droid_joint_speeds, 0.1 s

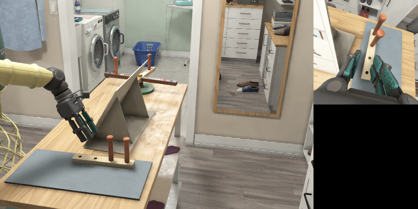R joints 131 74 31 125 56 57 74, 659 -461 117, 50 -13 -86, -24 -97 0, 37. Torso joints 697. Camera 891 -1576 715, 2 92 -40, 100 -1 1

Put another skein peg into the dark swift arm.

[-0.25, -0.23, 0.04, -0.26, -0.11, -0.07, 0.43, 0.67, 0.000]
